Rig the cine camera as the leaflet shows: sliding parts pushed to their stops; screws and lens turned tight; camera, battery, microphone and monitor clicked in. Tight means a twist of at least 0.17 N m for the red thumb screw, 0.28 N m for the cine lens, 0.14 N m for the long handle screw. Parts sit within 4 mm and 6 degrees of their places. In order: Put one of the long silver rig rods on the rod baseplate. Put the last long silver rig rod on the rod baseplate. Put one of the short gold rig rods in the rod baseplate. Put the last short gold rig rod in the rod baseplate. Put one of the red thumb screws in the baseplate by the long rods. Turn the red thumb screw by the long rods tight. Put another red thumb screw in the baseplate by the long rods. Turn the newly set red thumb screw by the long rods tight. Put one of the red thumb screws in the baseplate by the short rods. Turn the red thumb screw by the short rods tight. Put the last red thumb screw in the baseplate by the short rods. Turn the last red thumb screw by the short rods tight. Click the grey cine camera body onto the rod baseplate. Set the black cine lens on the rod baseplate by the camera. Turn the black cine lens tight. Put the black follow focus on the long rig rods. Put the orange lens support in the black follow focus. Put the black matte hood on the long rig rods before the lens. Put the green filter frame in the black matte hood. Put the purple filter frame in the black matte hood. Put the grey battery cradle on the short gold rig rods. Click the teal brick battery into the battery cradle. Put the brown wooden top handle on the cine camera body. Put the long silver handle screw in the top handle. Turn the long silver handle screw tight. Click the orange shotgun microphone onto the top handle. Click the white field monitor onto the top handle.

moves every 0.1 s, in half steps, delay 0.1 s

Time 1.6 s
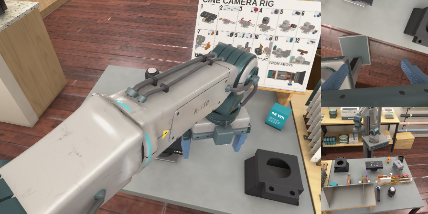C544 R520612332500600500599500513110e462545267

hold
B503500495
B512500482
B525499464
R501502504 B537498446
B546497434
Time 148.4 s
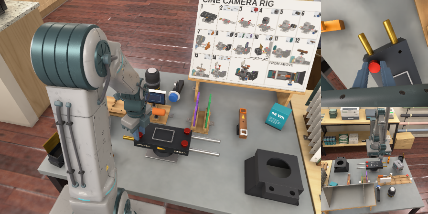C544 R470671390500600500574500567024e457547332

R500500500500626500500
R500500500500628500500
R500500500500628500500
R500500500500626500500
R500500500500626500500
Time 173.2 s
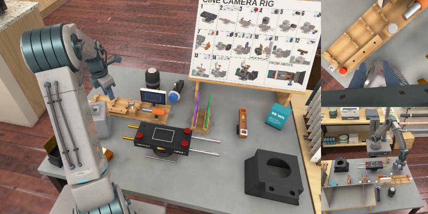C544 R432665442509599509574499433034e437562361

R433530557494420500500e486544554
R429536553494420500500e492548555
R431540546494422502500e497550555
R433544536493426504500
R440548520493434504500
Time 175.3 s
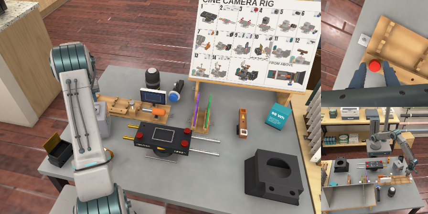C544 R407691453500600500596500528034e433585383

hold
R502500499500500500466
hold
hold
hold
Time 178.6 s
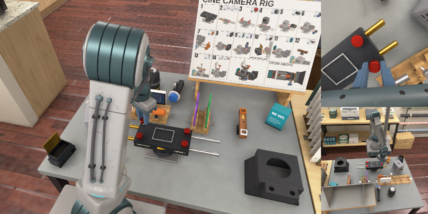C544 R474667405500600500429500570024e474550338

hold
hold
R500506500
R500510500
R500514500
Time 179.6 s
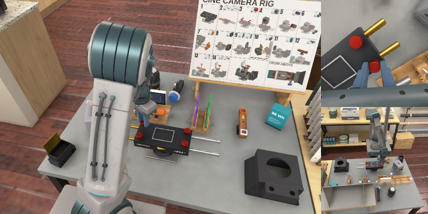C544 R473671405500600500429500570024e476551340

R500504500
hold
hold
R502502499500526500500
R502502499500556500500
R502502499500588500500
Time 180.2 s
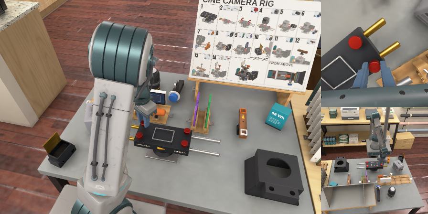C544 R474671405500600500437499578024e475551340

R502502499500610500500
R500502500500622500500
R500502500500624500500
R500502500500624500500
R499502498500624500500
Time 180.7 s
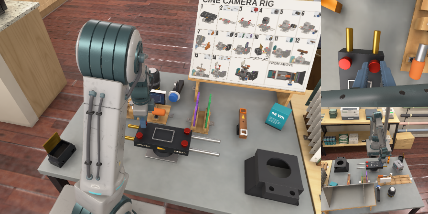C544 R474671405500600500527500596024e469551341

R499502498500624500500
R500502500501624502500
R500502500501624502500
R499502498498624501500
R499502498498624501500
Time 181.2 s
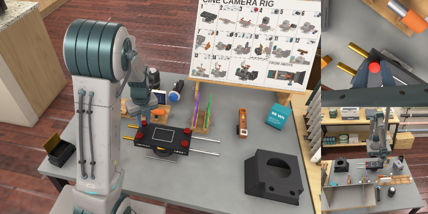C544 R474671405500600500597500523024e465550342

R499502498498624501500
R500502500500624500500
R500502500500624500500
R500502500501624502500
R500502500501622502500
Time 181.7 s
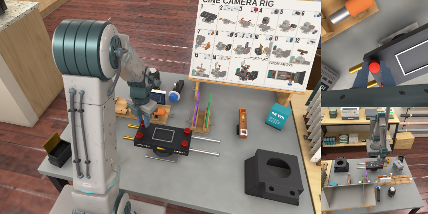C544 R473671405500600500566500425024e460550343

R500502500498622501500
R500502500498624501500
R500502500500624500500
R500502500500624500500
R502502499500622500500
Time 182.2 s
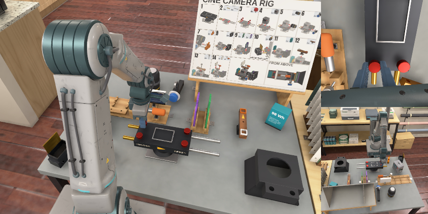C544 R473671405500600500467500406024e456551344

R502502499498620501500
R500502497498602501500
R500502497500578500500
R499502498500544500500
hold
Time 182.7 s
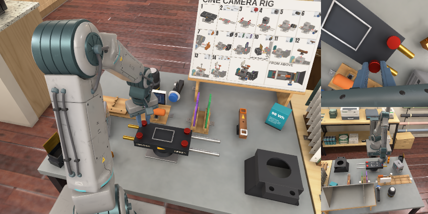C544 R473671405500600501407500464024e452551344

hold
hold
R500502497498500501511
R499502498
R500502500500498500500
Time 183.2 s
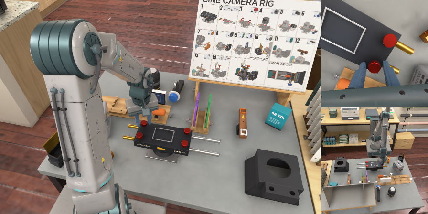C544 R473671405499600500405499468035e452551345

hold
R500498500500484500500
R500498500500460500500
R500500500500428500500
R500500500500398500500
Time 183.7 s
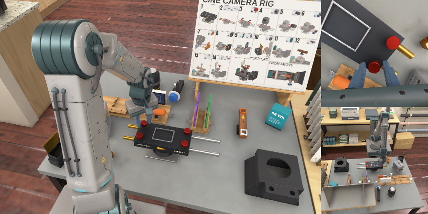C544 R473671405499600500417500444035e453551344

R500500500500382500500
R500500500502376499500
R500500500502374499500
R502498499500374500500
R500498500500374500500
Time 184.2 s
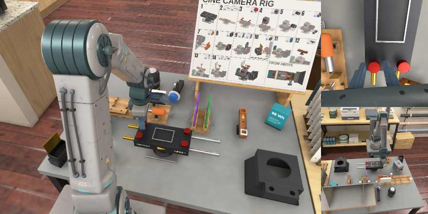C544 R473671405500600500509500400035e458551343

R500500500500374500500
R500500500500374500500
R500500500500374500500
R501500502500374500500
R502500499500374500500
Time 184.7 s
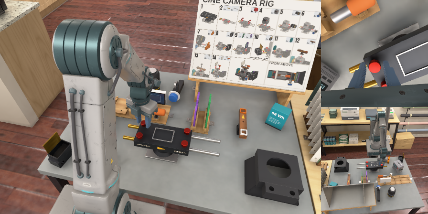C544 R473671405500600500593500462035e462550342

R502500499500374500500
R502500499500374500500
R500500500500374500500
R500500500500374500500
R500500500500374500500
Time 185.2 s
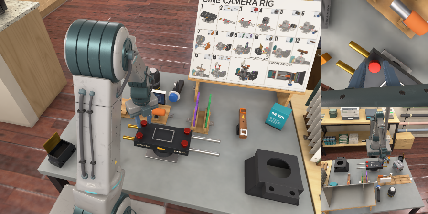C544 R473671405500600500576500565035e467551342

R500500500500374500500
R500500500502374499500
R500500500502374499500
R500500500500374500500
R500500500500374500500
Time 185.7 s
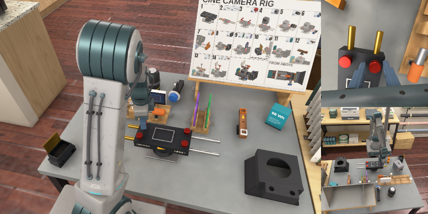C544 R473671405500600500476500597035e472551341

R501500502500374500500
R500500500500374500500
R500500500500386500500
R500500500500406500500
R500500500500438500466
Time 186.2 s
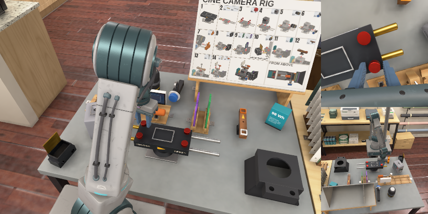C544 R473671405500600500405500532035e478552340

R500500500500470500500
hold
hold
R500500500500516500500
R500500500500542500500
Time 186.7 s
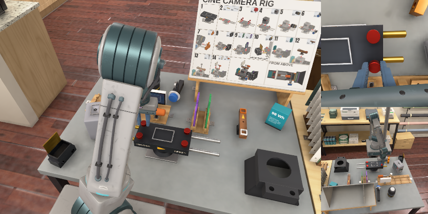C544 R473671405500600500402500522024e479552340

R500500500500572500500
R500500500500600500500
R500500500500620500500
R500500500500626500500
R500500500501626502500
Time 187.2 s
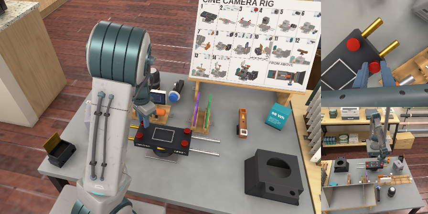C544 R473671405500600500453500588024e473551341

R500500500501626502500
R502500499500626500500
R502500499500626500500
R502500499500626500500
R502500499500626500500
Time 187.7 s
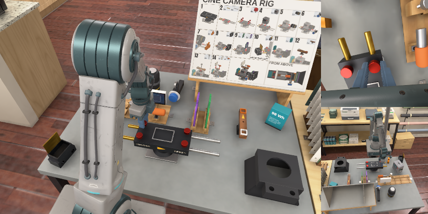C544 R473671405500600500557500582024e468551342

R500500500500626500500
R500500500500626500500
R500500500500626500500
R500500500500626500500
R500500500500626500500
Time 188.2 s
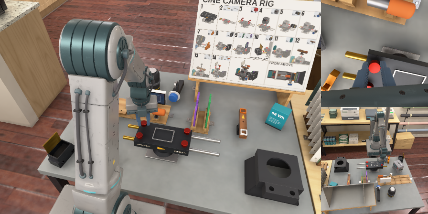C544 R473671405500600500599500487024e463550342

R500500497500626500500
R500500497500626500500
R499500498500626500500
R499500498498626501500
R499500498498626501500
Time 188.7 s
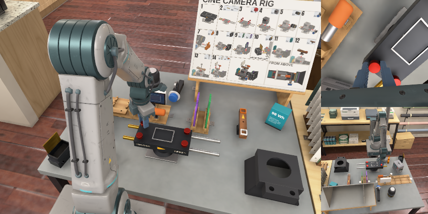C544 R474671405500600500534500406024e459551343

R499500498500626500500
R499502498500626500500
R499502498500626500500
R499502498500626500500
R499502498498614501500
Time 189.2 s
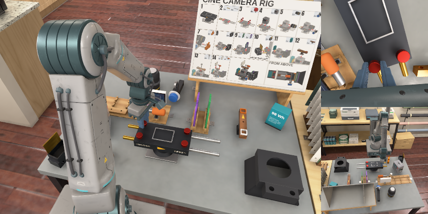C544 R474671405500600500432500427024e454551344

R499502498498594501500
R499502498500562500500
R499502498500530500500
hold
hold
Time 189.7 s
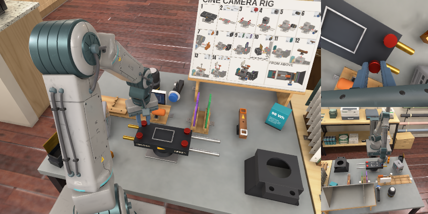C544 R474671405500600501406500467024e451551345

R499502498498500501510
hold
hold
hold
R503498500500494500500
R501498502500472500500
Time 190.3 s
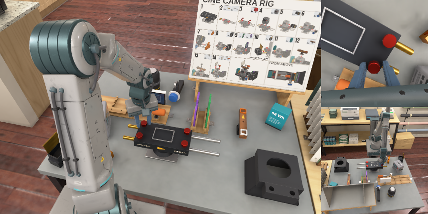C544 R473672405499600500406499467034e451551345

R500500500502444499500
R500500500503412500500
R502500499501388502500
R502500499500378500500
R500500500500374500500
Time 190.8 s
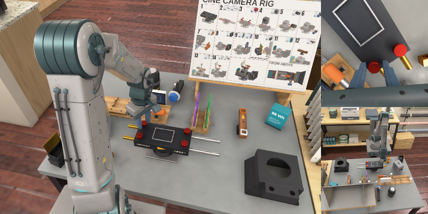C544 R474671405499600500446500416034e455551344

R498500501500374500500
R501498502500374500500
R500500500502374499500
R500500500500374500500
R499500498500374500500
